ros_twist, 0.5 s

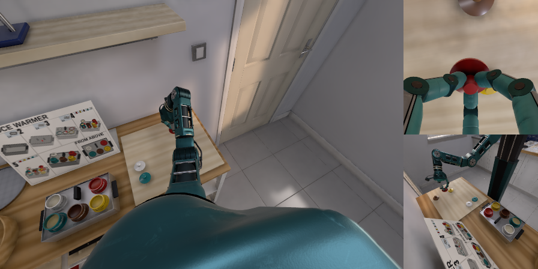R 608 -119 967, 0 -1 -100, -65 -76 0, 11, tips 0 -15 151, 12 7 152, -12 7 152. Base. Camera 95 -33 1606, 52 -26 -82, -45 -89 0

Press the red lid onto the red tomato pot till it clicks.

twist: {linear: {x: -0.065, y: 0.214, z: 0.056}, angular: {x: -0.02, y: 0.00, z: 0.13}}
gripper: {position: 0.020}
thumb: {thumb_x: 0.000, thumb_y: 0.000, thumb_z: 0.000}
index: {index_x: 0.000, index_y: 0.000, index_z: 0.000}
middle: {middle_x: 0.000, middle_y: 0.000, middle_z: 0.000}
cmd_vel: {linear: {x: 0.000, y: 0.000}, angular: {z: 0.000}}
